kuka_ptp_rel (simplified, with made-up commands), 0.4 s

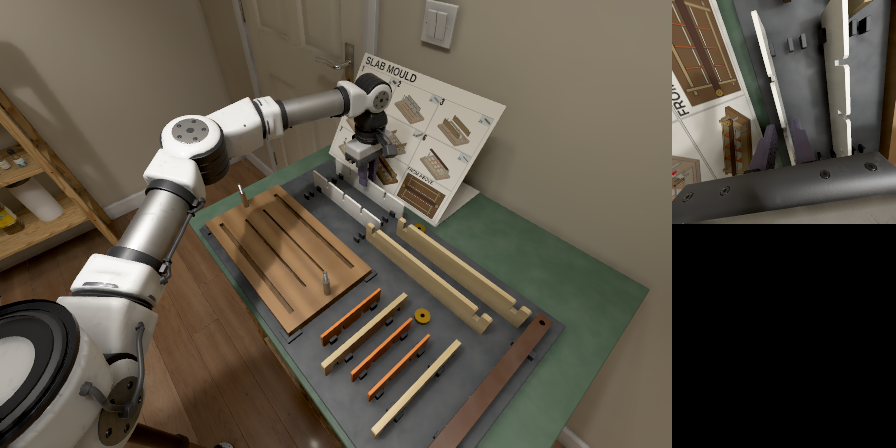R joints -48 101 101 60 75 87 79, 860 207 69, -1 0 -100, -100 0 1, 21. Torso joints 602. Base. Camera 412 -240 596, 40 53 -74, 77 -64 -4

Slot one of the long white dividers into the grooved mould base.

PTP_REL {A1 0.02, A2 -0.63, A3 0.36, A4 0.11, A5 0.36, A6 -0.65, A7 -0.09}
GRIP(0.2)
